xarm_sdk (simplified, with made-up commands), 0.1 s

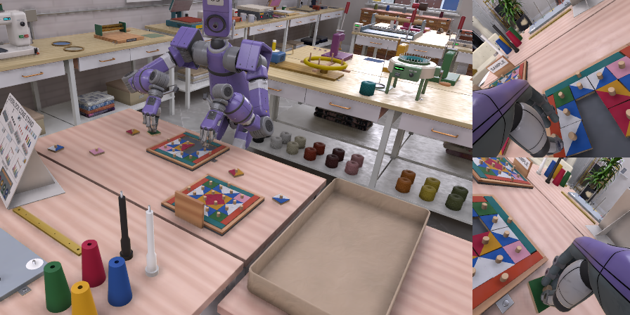R 506 -79 70, 0 0 -100, 97 23 0, 6, tips 15 34 124, 24 54 125, 7 56 125, -10 41 65. L 481 183 65, -3 1 -100, -100 -5 3, 23, tips 15 -27 125, 24 -66 126, 7 -66 125, -10 -40 66. Base. Camera 1781 924 777, -81 -37 -46, -45 89 7
right.set_servo_cartesian([505.7, -78.9, 70.1, 180.0, 0.1, 103.5])
right.set_gripper_position(51)
right.move_thumb(14.9, 34.4, 124.2)
right.move_index(23.5, 54.3, 125.4)
right.move_middle(6.7, 56.0, 125.0)
right.move_ring(-10.4, 40.5, 64.5)
left.set_servo_cartesian([481.4, 182.8, 64.9, 178.2, 0.7, -87.0])
left.set_gripper_position(207)
left.move_thumb(14.8, -27.4, 124.7)
left.move_index(23.8, -65.8, 125.6)
left.move_middle(6.5, -65.7, 125.0)
left.move_ring(-9.8, -40.3, 65.5)
base.move(0.0, 0.0, 0.0)

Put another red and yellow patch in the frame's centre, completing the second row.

right.set_servo_cartesian([480.9, -49.9, 69.8, 180.0, 0.1, 108.2])
right.set_gripper_position(34)
right.move_thumb(15.0, 35.3, 123.7)
right.move_index(23.2, 53.4, 125.1)
right.move_middle(6.7, 55.6, 124.8)
right.move_ring(-10.4, 40.6, 64.4)
left.set_servo_cartesian([498.8, 224.8, 69.2, 178.9, 1.0, -80.7])
left.set_gripper_position(208)
left.move_thumb(14.9, -27.6, 124.7)
left.move_index(23.8, -66.1, 125.6)
left.move_middle(6.5, -65.8, 125.0)
left.move_ring(-9.8, -40.3, 65.6)
